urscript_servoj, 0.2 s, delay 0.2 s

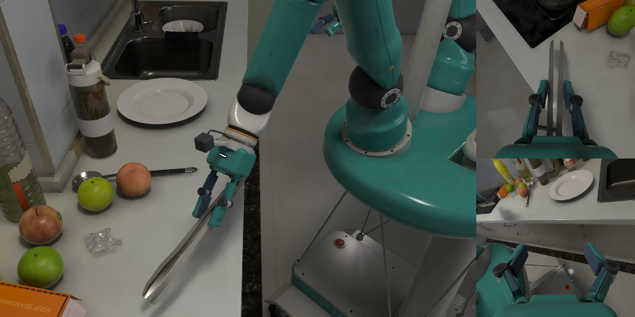R joints 8 17 135 70 42 57, 407 -67 195, 23 83 -51, 84 -44 -32, 96. L joints 69 2 140 54 -33 141, 114 613 128, -14 65 -74, 99 10 -11, 28. Torso joints 540. Camera -329 961 699, 57 -54 -62, -69 -73 0
servoj([0.1336, 0.2985, 2.3599, 1.2254, 0.7270, 0.9917]) # right
rq_move(0) # right
servoj([1.2108, 0.0316, 2.4512, 0.9505, -0.5724, 2.4661]) # left
rq_move(181) # left
set_torso([0.540])

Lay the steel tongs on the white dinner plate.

servoj([0.1347, 0.2985, 2.3599, 1.2249, 0.7278, 0.9914]) # right
servoj([0.9714, -0.0994, 2.5090, 1.3026, -0.6834, 2.2588]) # left
rq_move(182) # left
